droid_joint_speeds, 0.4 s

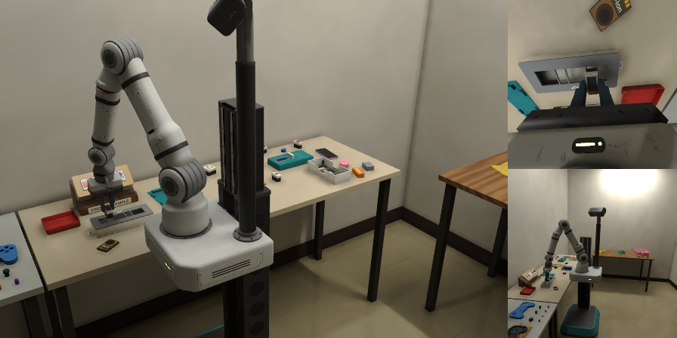R joints 64 24 138 -19 11 44, 216 -345 852, 0 -14 -99, 100 1 0, 22. Torso joints 493. Base. Camera 564 1257 1697, -47 -78 -41, -86 52 -1

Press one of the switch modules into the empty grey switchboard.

[0.01, 0.11, -0.02, -0.16, -0.09, 0.13, 0.89, 0.000, 0.000, 0.000, 0.000]
